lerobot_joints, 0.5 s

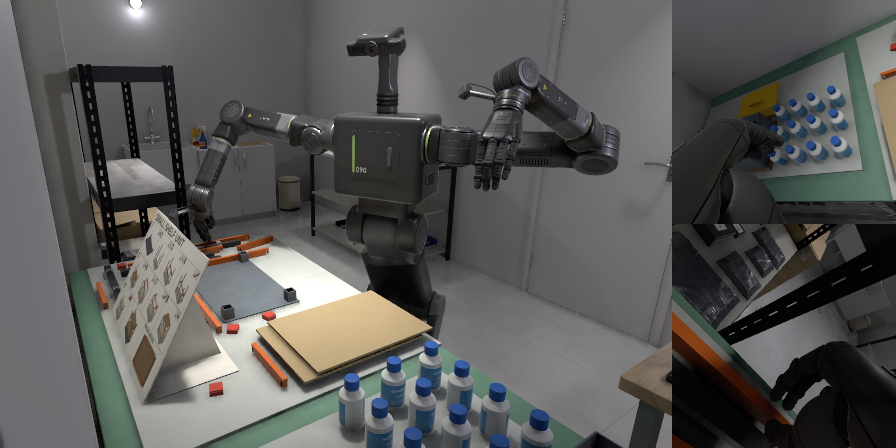R joints -10 102 -43 98 70 -71 127, 130 -643 46, -27 13 -95, -42 -91 0, 16, tips 15 31 124, 24 63 125, 6 62 125, -10 40 66, -21 39 59. L joints 93 95 -52 131 95 -92 37, 297 369 407, 0 0 -100, -100 0 0, 96, tips 15 12 123, 21 -106 124, 4 -106 125, -13 -107 122, -28 -104 102. Torso joints 387. Base. Camera 1245 567 598, -82 -49 -30, -51 86 0
{"right_j1.pos": -9.8, "right_j2.pos": 101.7, "right_j3.pos": -43.2, "right_j4.pos": 98.0, "right_j5.pos": 70.4, "right_j6.pos": -70.8, "right_j7.pos": 126.8, "right_grip.pos": 17, "right_thumb_x.pos": 15.2, "right_thumb_y.pos": 31.4, "right_thumb_z.pos": 124.5, "right_index_x.pos": 23.6, "right_index_y.pos": 62.5, "right_index_z.pos": 125.3, "right_middle_x.pos": 6.0, "right_middle_y.pos": 61.9, "right_middle_z.pos": 125.5, "right_ring_x.pos": -9.8, "right_ring_y.pos": 40.2, "right_ring_z.pos": 66.4, "right_little_x.pos": -21.0, "right_little_y.pos": 39.2, "right_little_z.pos": 59.2, "left_j1.pos": 93.3, "left_j2.pos": 94.8, "left_j3.pos": -51.5, "left_j4.pos": 130.8, "left_j5.pos": 95.1, "left_j6.pos": -91.8, "left_j7.pos": 36.7, "left_grip.pos": 100, "left_thumb_x.pos": 15.1, "left_thumb_y.pos": 12.0, "left_thumb_z.pos": 123.1, "left_index_x.pos": 21.1, "left_index_y.pos": -105.7, "left_index_z.pos": 124.2, "left_middle_x.pos": 4.0, "left_middle_y.pos": -106.2, "left_middle_z.pos": 125.3, "left_ring_x.pos": -12.5, "left_ring_y.pos": -106.9, "left_ring_z.pos": 121.5, "left_little_x.pos": -28.1, "left_little_y.pos": -104.4, "left_little_z.pos": 102.2, "t1.pos": 386.8, "forward.pos": 0.0, "left.pos": 0.0, "turn_left.pos": 0.0}

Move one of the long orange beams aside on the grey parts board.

{"right_j1.pos": -10.2, "right_j2.pos": 98.5, "right_j3.pos": -42.3, "right_j4.pos": 96.1, "right_j5.pos": 68.2, "right_j6.pos": -71.6, "right_j7.pos": 126.9, "right_grip.pos": 17, "right_thumb_x.pos": 15.2, "right_thumb_y.pos": 31.2, "right_thumb_z.pos": 124.5, "right_index_x.pos": 23.3, "right_index_y.pos": 62.4, "right_index_z.pos": 125.4, "right_middle_x.pos": 6.0, "right_middle_y.pos": 61.3, "right_middle_z.pos": 125.0, "right_ring_x.pos": -10.0, "right_ring_y.pos": 40.4, "right_ring_z.pos": 65.8, "right_little_x.pos": -20.6, "right_little_y.pos": 39.2, "right_little_z.pos": 59.2, "left_j1.pos": 93.3, "left_j2.pos": 94.8, "left_j3.pos": -51.5, "left_j4.pos": 130.8, "left_j5.pos": 95.0, "left_j6.pos": -91.8, "left_j7.pos": 36.7, "left_grip.pos": 100, "left_thumb_x.pos": 15.1, "left_thumb_y.pos": 12.0, "left_thumb_z.pos": 123.1, "left_index_x.pos": 21.1, "left_index_y.pos": -105.7, "left_index_z.pos": 124.2, "left_middle_x.pos": 4.0, "left_middle_y.pos": -106.2, "left_middle_z.pos": 125.3, "left_ring_x.pos": -12.5, "left_ring_y.pos": -106.9, "left_ring_z.pos": 121.5, "left_little_x.pos": -28.1, "left_little_y.pos": -104.4, "left_little_z.pos": 102.2, "t1.pos": 386.8, "forward.pos": 0.0, "left.pos": -0.1, "turn_left.pos": 0.0}
